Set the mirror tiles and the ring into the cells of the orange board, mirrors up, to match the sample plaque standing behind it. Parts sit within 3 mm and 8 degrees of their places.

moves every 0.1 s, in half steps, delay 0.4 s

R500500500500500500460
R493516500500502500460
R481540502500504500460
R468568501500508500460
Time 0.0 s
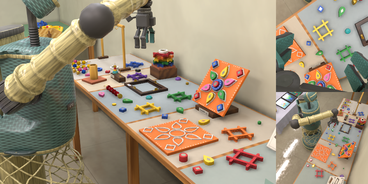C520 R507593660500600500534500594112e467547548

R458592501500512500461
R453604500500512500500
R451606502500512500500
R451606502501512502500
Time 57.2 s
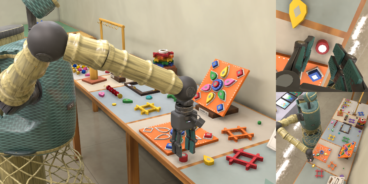C520 R538663539500600500411500455044e437554502

hold
R501500502500500500479
hold
hold
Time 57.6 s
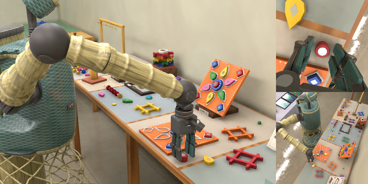C520 R538666539500600500411500455044e438555502

hold
R500496500
R500480500500500500492
R499462506
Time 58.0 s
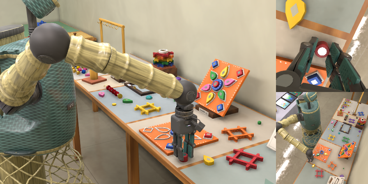C520 R538666539500600500411500455029e438555502

R498452531
R498456561
R500472590
R500484610
R498496617
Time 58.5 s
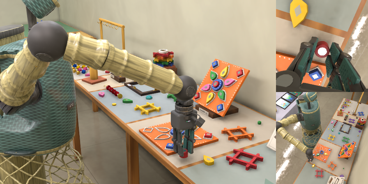C520 R538661540500600500411500455029e437554502

R496502615
R499504608
R498506597
R498508574
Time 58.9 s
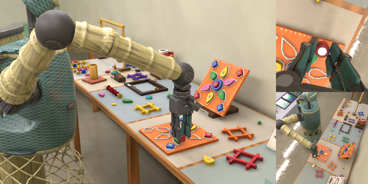C520 R538655561500600500411500455029e441547511

R499506548
R500502523
hold
R500500500
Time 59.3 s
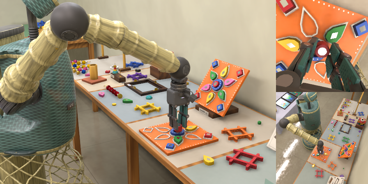C520 R538656584500600499411500455029e449544524

hold
hold
hold
R500514500
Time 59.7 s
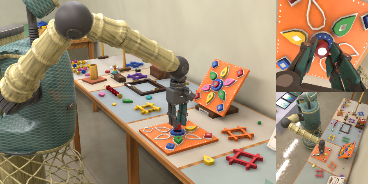C520 R538657588500600500411500455029e451543527

R500528500
R500530500
R500522500
hold
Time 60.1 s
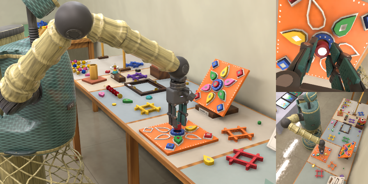C520 R538658588500600500411500455029e452543527

hold
R498500501
hold
R500500500
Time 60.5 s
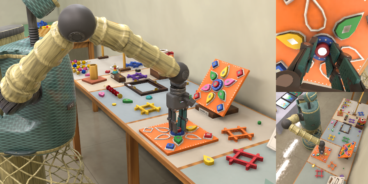C520 R538663588500600500411500455029e454546527

hold
hold
R500502500
hold
hold
R500502500500500500515
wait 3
R500488500
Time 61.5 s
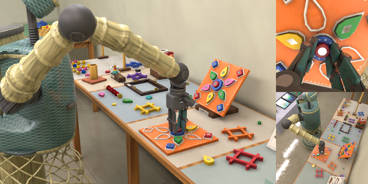C520 R538663588500600500411500455029e454546527

R500470500
R507462482
R520468453500502500500
R535480424500506500500
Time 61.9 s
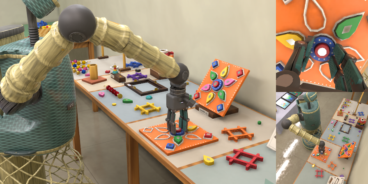C520 R538663588500600500411500455044e454546527

R542488406500506500500
R544494399500506500500
R545498396500506500500
R545500394500506500500
